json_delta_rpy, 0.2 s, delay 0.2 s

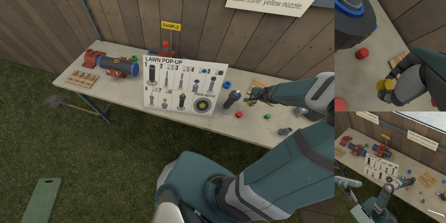R 583 -5 70, 6 -20 -98, 97 25 0, 11, tips 15 26 124, 16 60 125, 7 44 66. Base. Camera -4 207 658, 41 25 -88, 53 -85 0

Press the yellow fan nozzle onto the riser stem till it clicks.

{"arm": {"position": {"x": -13.7, "y": 22.8, "z": 35.4}, "rotation": {"roll": -0.3, "pitch": 0.3, "yaw": 2.7}, "grip": 0.00}}
